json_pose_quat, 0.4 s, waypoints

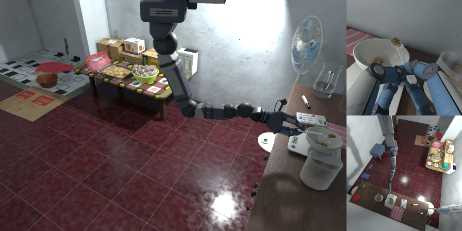R 606 -194 536, 94 -30 -16, -34 -79 -50, 0, tips 0 -3 143, 7 0 145, -4 6 145, -9 -2 145. Base. Camera 62 -1000 1172, -2 81 -59, 100 3 2
{"arm": {"position": [0.606, -0.194, 0.536], "rotation": [0.073, -0.693, 0.312, -0.646], "gripper": 0.000, "thumb": [0.000, -0.003, 0.143], "index": [0.007, 0.000, 0.145], "middle": [-0.004, 0.006, 0.145], "ring": [-0.009, -0.002, 0.145]}, "base": [0.000, 0.000, 0.000]}

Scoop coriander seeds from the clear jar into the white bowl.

{"arm": {"position": [0.623, -0.177, 0.521], "rotation": [0.004, -0.759, 0.219, -0.613], "thumb": [0.000, 0.022, 0.122], "index": [-0.025, 0.006, 0.121], "middle": [-0.001, -0.037, 0.095], "ring": [0.031, 0.000, 0.108]}}
